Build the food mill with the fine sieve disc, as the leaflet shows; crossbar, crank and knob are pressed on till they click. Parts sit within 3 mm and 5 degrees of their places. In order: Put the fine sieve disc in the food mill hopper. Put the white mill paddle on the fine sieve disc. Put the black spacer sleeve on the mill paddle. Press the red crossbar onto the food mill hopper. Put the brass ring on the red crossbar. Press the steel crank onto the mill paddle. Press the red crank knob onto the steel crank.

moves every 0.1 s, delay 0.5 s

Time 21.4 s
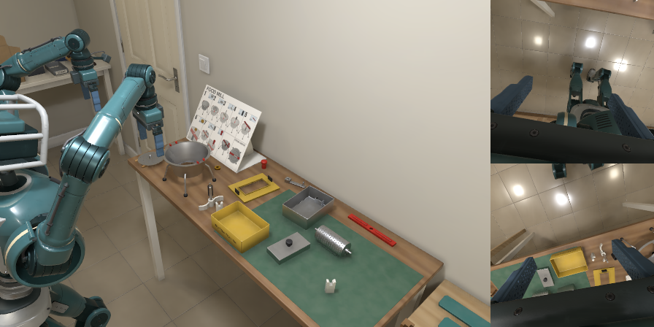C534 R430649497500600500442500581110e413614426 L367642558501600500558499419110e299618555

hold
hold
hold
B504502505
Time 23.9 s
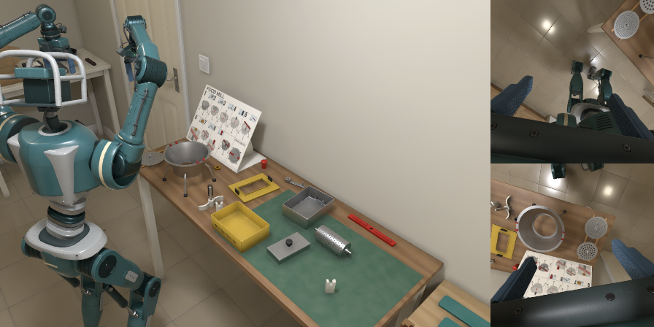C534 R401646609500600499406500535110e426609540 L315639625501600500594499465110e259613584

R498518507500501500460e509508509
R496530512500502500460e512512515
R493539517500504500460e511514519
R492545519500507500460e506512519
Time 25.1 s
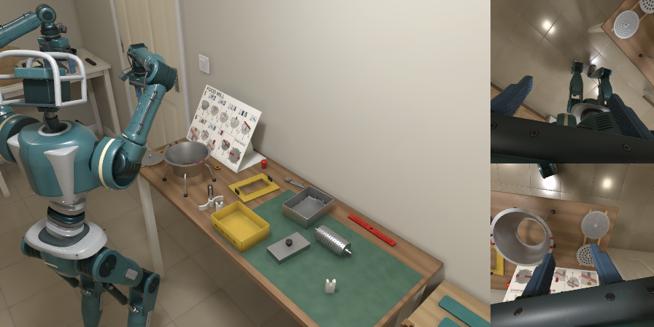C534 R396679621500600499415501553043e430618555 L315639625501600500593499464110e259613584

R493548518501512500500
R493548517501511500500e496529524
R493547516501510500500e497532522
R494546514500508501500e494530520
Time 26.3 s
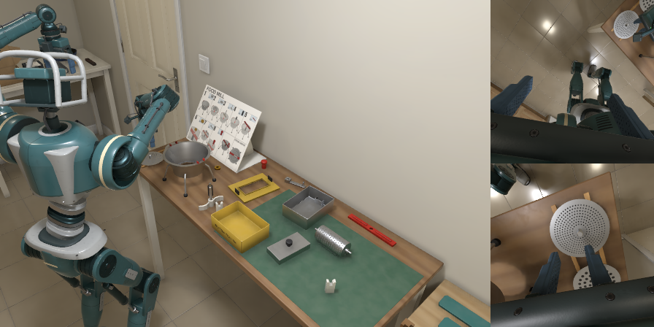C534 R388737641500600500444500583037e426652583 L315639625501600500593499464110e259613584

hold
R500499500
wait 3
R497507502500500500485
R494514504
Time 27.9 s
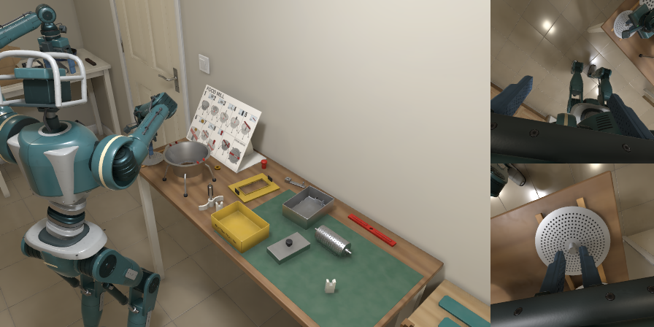C534 R385751643500600500444500583022e422661587 L315639625501600500593499464110e259613584

hold
hold
hold
R500500500500500500479
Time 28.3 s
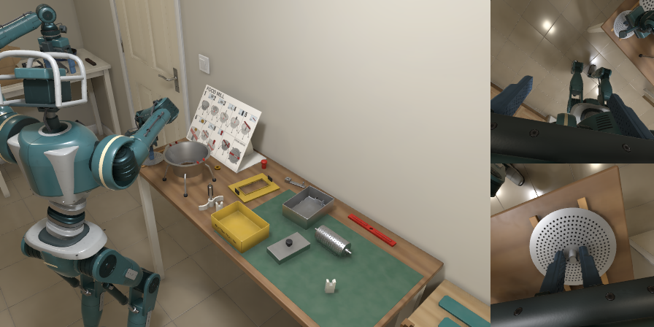C534 R385754643500600500444500583022e423665587 L315639625501600500593499464110e259613584

hold
hold
hold
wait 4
R499495500
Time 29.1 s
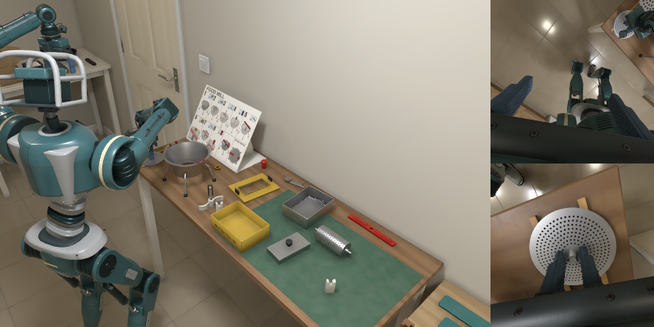C534 R385754643500600500444500583013e423665587 L315639625501600500593499464110e259613584

R499486500
R500472500
R501459499
R504452497
R508451493499501500500
R514452488499503500500e515469482
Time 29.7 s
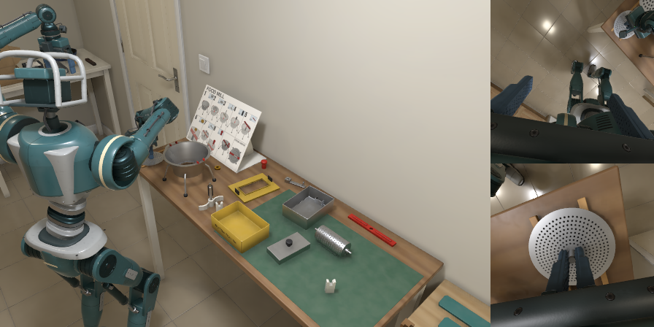C534 R385754643500600500444500583011e423665587 L315639625501600500593499464110e259613584

R520456483500504500500e519469478
R527461478500504500500e525473473
R531468474499503501500e529479470
R535474471499504500500
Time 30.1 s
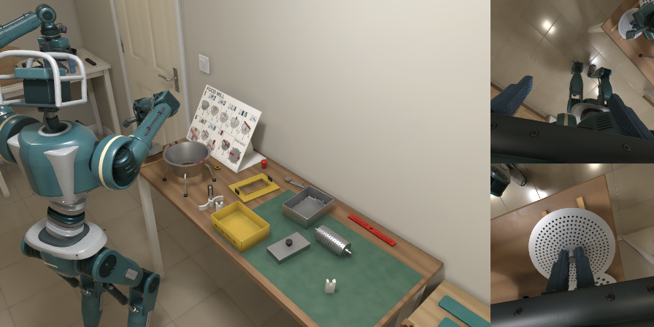C534 R385738642500600500444500583011e425656584 L315639625501600500593499464110e259613584

R538481469499504500500
R539487468499504500500
R541492467500504500500e531495461
R541496467500504500500e529498460
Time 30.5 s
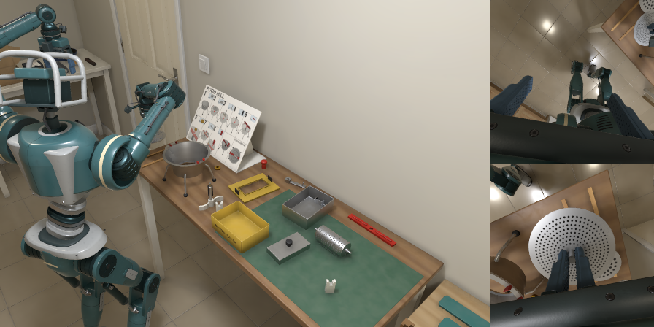C534 R396717634500600500449500586011e437640571 L315639625501600500593499464110e259613584

R540500467499503500500e531509461
R540504467499503500500e532519462
R538508469e530524463
R531511474e523524470
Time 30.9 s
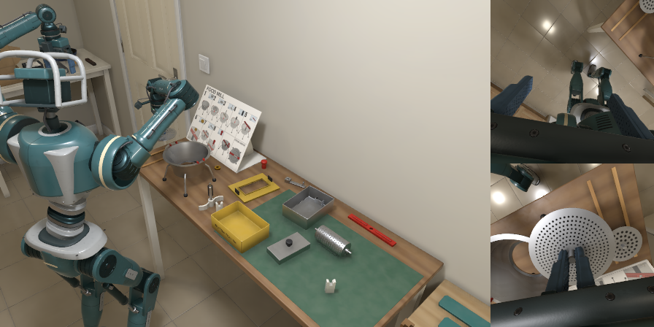C534 R412709620499600500454500589011e452636554 L315639625501600500593499464110e259613584

R520512483499501499500e514518481
R511509491e507509489
R504504497
hold
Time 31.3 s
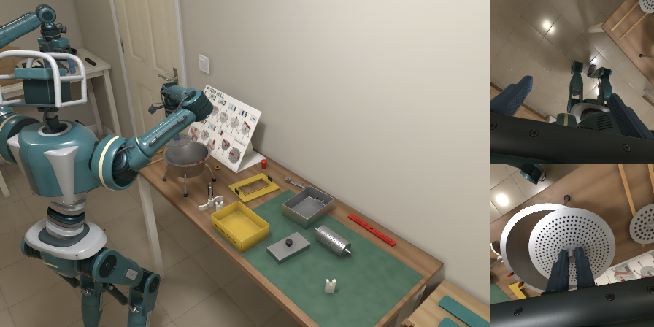C534 R428709607499600500458499591011e462640541 L315639625501600500593499464110e259613584

hold
R500509502
R499521503
R498530505
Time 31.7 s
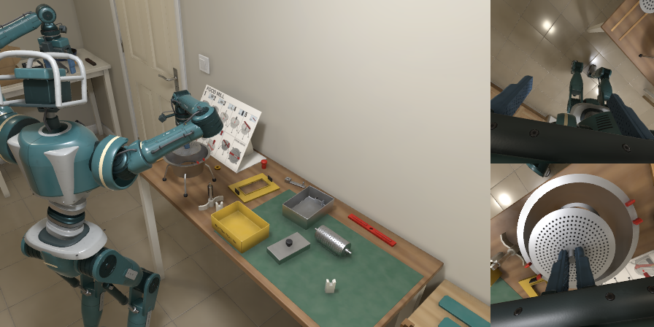C534 R438713599500600500459500591011e469648531 L315639625501600500593499464110e259613584

R498535507e503518513
R498536506
R499535502
R500526500
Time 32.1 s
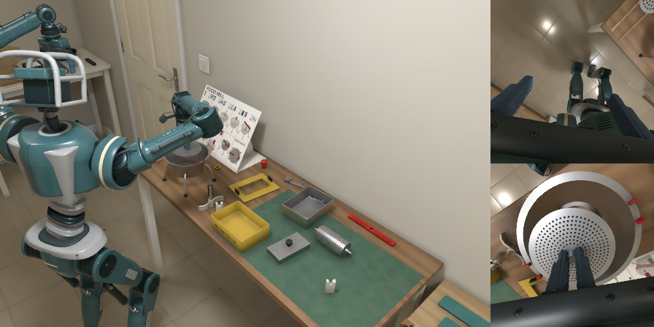C534 R438716599500600500459500591011e469650533 L315639625501600500593499464110e259613584

R500518500
R500513500
R500510500
R500505500
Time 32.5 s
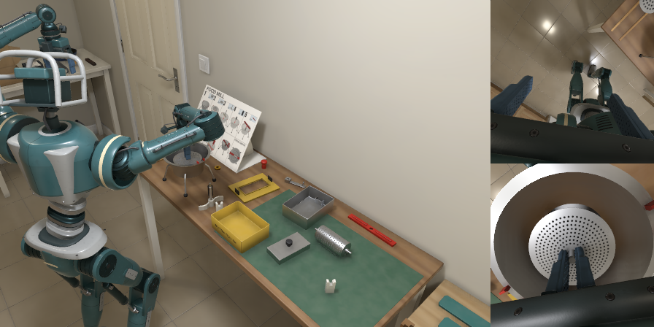C534 R437730602500600499459501591011e470655537 L315639625501600500593499464110e259613584

hold
hold
R500501499500500500513
hold
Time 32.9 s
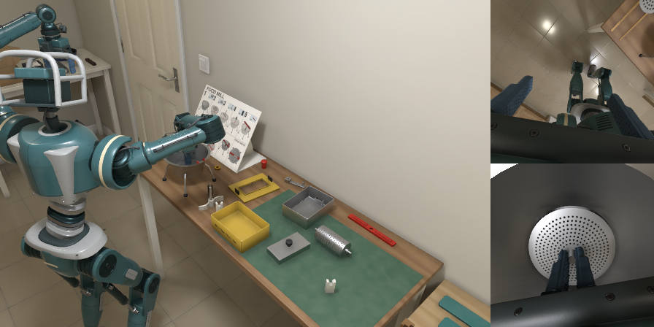C534 R437740602500600500459500591011e470659539 L315639625501600500593499464110e259613584

hold
hold
R500495501
R500486501
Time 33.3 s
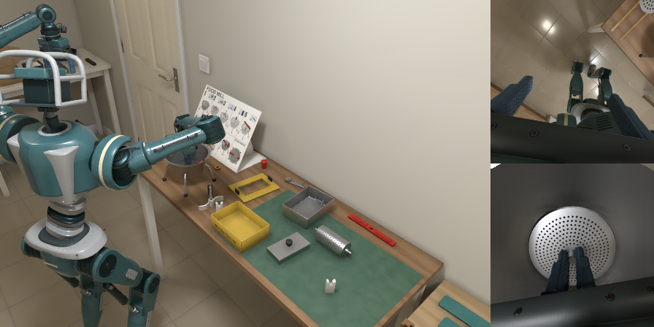C534 R437740602500600500459500591011e470660539 L315639625501600500593499464110e259613584

R500474500
R500462499
R500453500e497482491
R500450500e496480491
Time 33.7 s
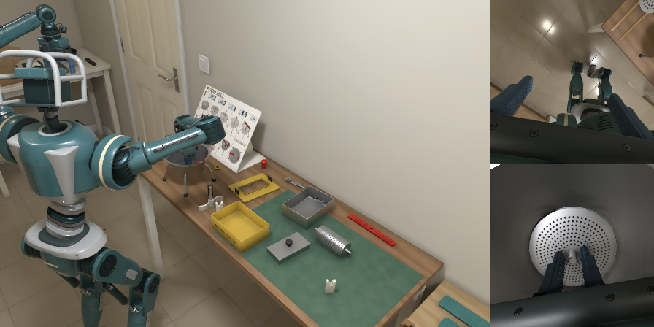C534 R437740601500600500459500591024e470660539 L315639625501600500593499464110e259613584

R501452496500504500500e497483489
R505457491500510500500e499487485
R511468483499518500514
R516481473499527500500
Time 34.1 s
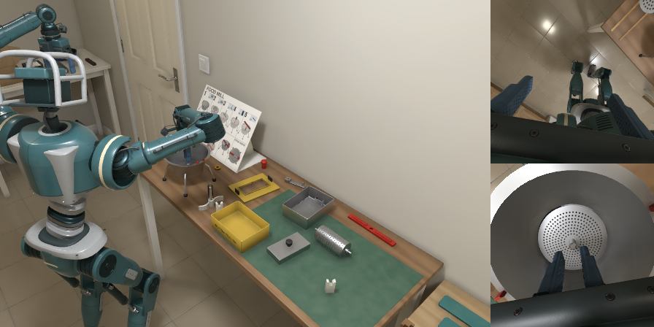C534 R437724602500600500459500591024e470654535 L315639625501600500593499464110e259613584

R519495467500532500500
R522506464500535500500
R522513463500537500500
R520518465500538500500
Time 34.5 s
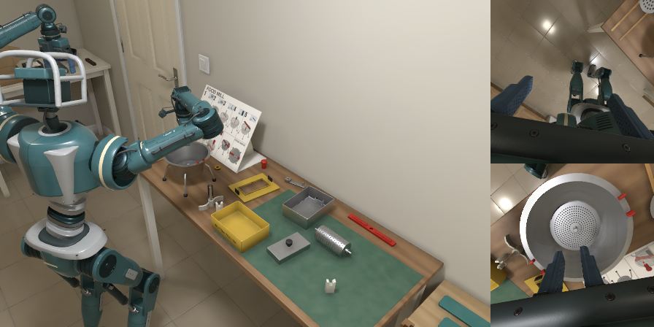C534 R439706598500600500473500596028e470649528 L315639625501600500593499464110e259613584

R520521466500538500500
R520522467499537500500
R519523468499533500500
R518525468500527500500
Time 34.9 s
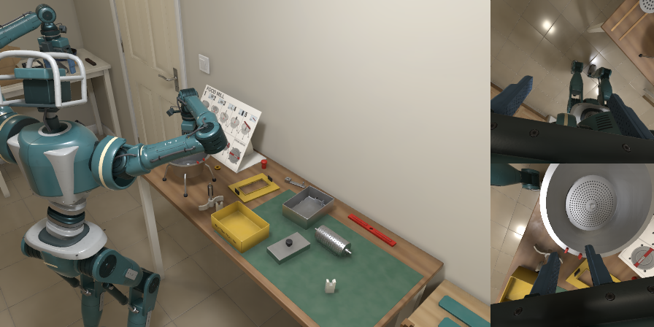C534 R447706584500600500519500598038e473654516 L315639625501600500593499464110e259613584

R516522473500518500500
R512516481499509500500
R507510489
R502504495
